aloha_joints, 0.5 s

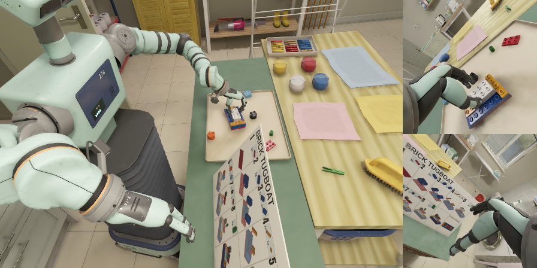R joints 17 129 -4 119 122 -55 49, 429 -362 352, -1 0 -100, 100 0 -1, 81, tips 13 -10 103, 18 89 104, 3 90 105. L joints 41 58 -48 118 60 -103 116, 480 251 71, 1 -2 -100, -92 -38 0, 33, tips 13 -16 105, 20 -61 106, 5 -61 105. Torso joints 260. Base. Camera 570 -484 748, -23 64 -74, 97 22 -11
[0.713, 1.019, -0.830, 2.059, 1.043, -1.802, 2.017, 0.40, 0.013, -0.016, 0.105, 0.020, -0.061, 0.106, 0.005, -0.061, 0.105, 0.301, 2.252, -0.067, 2.073, 2.135, -0.955, 0.861, 1.00, 0.013, -0.010, 0.103, 0.018, 0.089, 0.104, 0.003, 0.090, 0.105, 0.260, 0.000, 0.000, 0.000]

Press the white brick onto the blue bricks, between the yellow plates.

[0.733, 0.984, -0.840, 1.942, 1.003, -1.731, 1.930, 0.51, 0.013, -0.012, 0.105, 0.020, -0.066, 0.106, 0.005, -0.066, 0.105, 0.299, 2.253, -0.065, 2.073, 2.135, -0.954, 0.861, 1.00, 0.013, -0.010, 0.103, 0.018, 0.089, 0.104, 0.003, 0.090, 0.105, 0.260, 0.000, 0.000, 0.000]
